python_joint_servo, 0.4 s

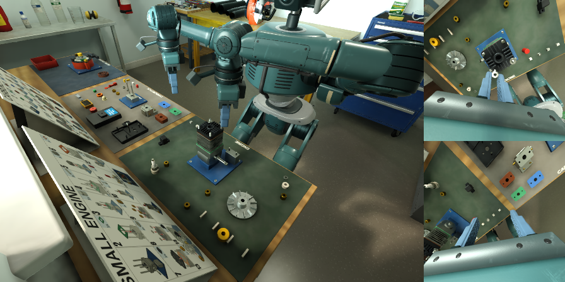R joints 114 58 -91 117 -69 101 -86, 372 -232 187, 0 1 -100, -54 -84 -1, 68. L joints 117 21 -97 97 -65 90 29, 412 35 187, 0 0 -100, -72 -69 0, 14. Torso joints 264. Base. Camera 791 319 528, -56 -49 -67, -67 74 2
right.servo_j([1.997, 1.015, -1.596, 2.049, -1.205, 1.757, -1.508])
right.gripper.move(0.068)
left.servo_j([2.039, 0.361, -1.694, 1.698, -1.134, 1.563, 0.499])
left.gripper.move(0.014)
torso.move(0.264)
base.move(0.000, 0.000, 0.000)

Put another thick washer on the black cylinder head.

left.servo_j([2.022, 0.364, -1.703, 1.713, -1.152, 1.545, 0.498])
left.gripper.move(0.009)
